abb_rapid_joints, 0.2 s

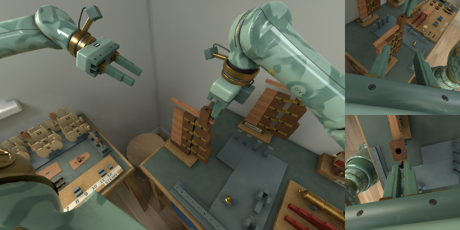R joints 86 -1 -63 85 128 -138 -123, 447 71 322, 5 13 -99, 97 -24 1, 7. L joints 42 98 -31 115 -48 70 -87, 390 303 399, 24 -84 -49, -96 -27 0, 41. Torso joints 358. Base. Camera 130 39 608, 62 34 -71, 48 -88 0
T_ROB_R: MoveAbsJ [86.0,-0.9,-62.8,85.3,127.6,-138.1,-123.4], vmax, fine, tool0;
T_ROB_R: g_MoveTo 7.0;
T_ROB_L: MoveAbsJ [42.3,97.8,-30.9,115.2,-48.0,70.5,-86.6], vmax, fine, tool0;
T_ROB_L: g_MoveTo 41.0;
Set_torso [357.6];
Set_base [0.0,0.0,0.0];

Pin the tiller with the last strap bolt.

T_ROB_R: MoveAbsJ [85.0,-1.5,-62.6,84.8,126.0,-137.8,-124.0], vmax, fine, tool0;
T_ROB_R: g_MoveTo 0.0;
